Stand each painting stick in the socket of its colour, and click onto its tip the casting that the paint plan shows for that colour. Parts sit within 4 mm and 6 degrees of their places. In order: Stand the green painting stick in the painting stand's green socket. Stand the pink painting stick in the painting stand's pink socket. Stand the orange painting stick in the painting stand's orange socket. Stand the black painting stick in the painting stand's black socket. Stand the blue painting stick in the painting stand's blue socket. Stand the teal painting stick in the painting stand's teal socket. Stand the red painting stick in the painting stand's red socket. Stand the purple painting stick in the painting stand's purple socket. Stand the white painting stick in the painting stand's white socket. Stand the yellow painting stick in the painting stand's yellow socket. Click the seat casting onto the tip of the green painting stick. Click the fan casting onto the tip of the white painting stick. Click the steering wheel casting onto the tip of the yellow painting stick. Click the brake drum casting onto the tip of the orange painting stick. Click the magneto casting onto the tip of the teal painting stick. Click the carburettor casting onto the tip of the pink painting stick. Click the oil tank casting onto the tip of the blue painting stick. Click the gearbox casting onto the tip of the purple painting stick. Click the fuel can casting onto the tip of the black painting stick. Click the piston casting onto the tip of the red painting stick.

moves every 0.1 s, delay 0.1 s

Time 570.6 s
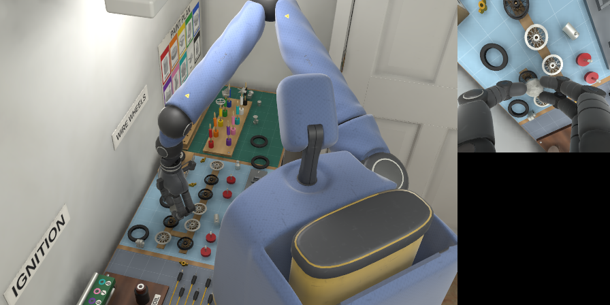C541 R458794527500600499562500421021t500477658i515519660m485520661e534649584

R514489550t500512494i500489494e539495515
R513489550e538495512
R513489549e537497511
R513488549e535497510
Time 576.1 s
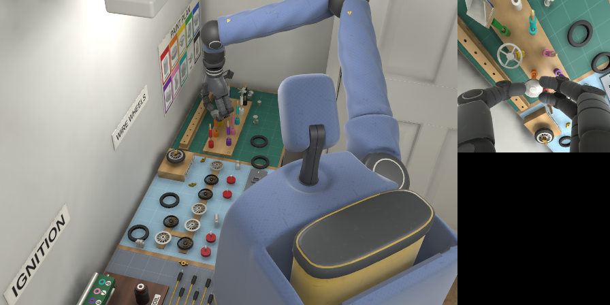C541 R486784631501600501562500421021t500476658i515518660m485520659e584659603

R500485498t500518490
R500488497t500516491m500484492
R500495498t500515491i500486492m500485492
Rt500514492i500487492
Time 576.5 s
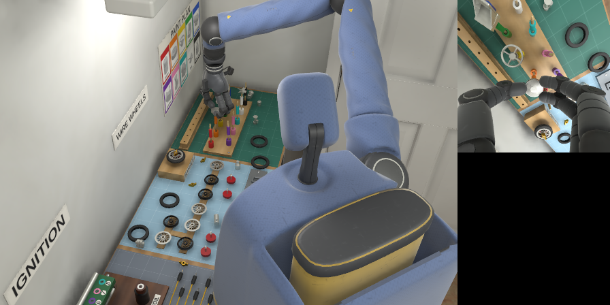C541 R486780630501600501562500421021t500477658i515519661m485520660e585656601

Rt500513493i500487493m500486493
Ri500488493
Rm500487493
R499501499t500512493
R499505499
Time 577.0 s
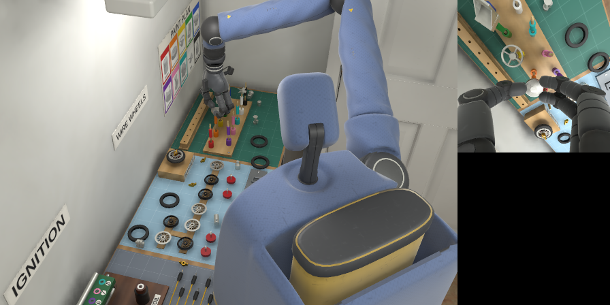C541 R486781630501600501562500421021t500476658i515519660m485520660e585656602

R499508499
R500506499
R500503498
hold
